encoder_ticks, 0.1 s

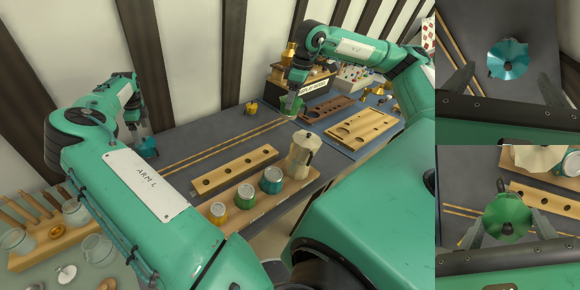R joints 103 54 -80 118 -74 104 40, 479 -245 269, 1 0 -100, -44 90 0, 72. L joints 103 20 -119 50 115 -80 86, 788 235 128, -1 1 -100, 88 -48 -1, 102. Torso joints 583. Base. Camera 109 314 619, 62 -40 -68, -55 -84 0
3220,2668,1138,3393,1209,3231,2508,72,3216,2277,696,2620,3353,1137,3030,102,583,0,0,2048

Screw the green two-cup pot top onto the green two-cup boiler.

3227,2645,1140,3403,1222,3227,2434,63,3210,2278,698,2620,3350,1144,3032,102,583,0,0,2048
